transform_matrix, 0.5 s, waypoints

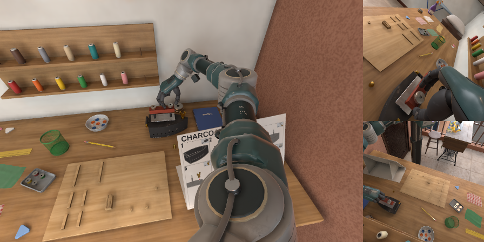R 467 -604 181, 0 0 -100, 65 76 0, 42, tips 15 18 124, 23 75 125, 7 76 125, -10 40 66, -21 39 60. Base. Head -60 45. Camera 95 -78 705, 36 -61 -71, -86 -51 0
matrix: -0.759 0.651 0.001 0.467 0.651 0.759 0.002 -0.604 0.000 0.002 -1.000 0.181; gripper: 0.042; thumb: 0.015 0.018 0.124; index: 0.023 0.075 0.125; middle: 0.007 0.076 0.125; ring: -0.010 0.040 0.066; little: -0.021 0.039 0.060
base: 0.000 0.000 0.000
head: -1.039 0.779

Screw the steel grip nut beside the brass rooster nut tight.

matrix: -0.767 0.642 -0.007 0.463 0.642 0.767 -0.002 -0.605 0.004 -0.006 -1.000 0.180; gripper: 0.034; thumb: 0.015 0.025 0.124; index: 0.023 0.069 0.125; middle: 0.007 0.069 0.125
